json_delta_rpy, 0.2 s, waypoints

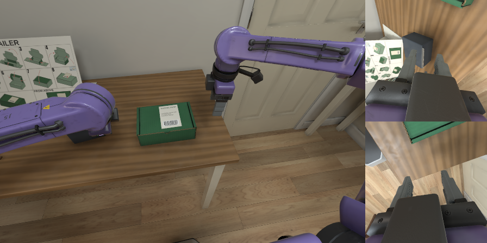R 513 -211 172, 9 1 -100, 98 -20 9, 60. L 516 147 169, 57 19 -80, -82 2 -58, 39. Base. Camera 126 -17 573, 64 -13 -76, -21 -98 0

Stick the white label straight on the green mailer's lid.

{"right": {"position": {"x": -2.0, "y": -8.7, "z": -0.8}, "rotation": {"roll": -0.2, "pitch": 0.2, "yaw": -0.5}}, "left": {"position": {"x": 0.3, "y": 0.6, "z": -0.5}}}
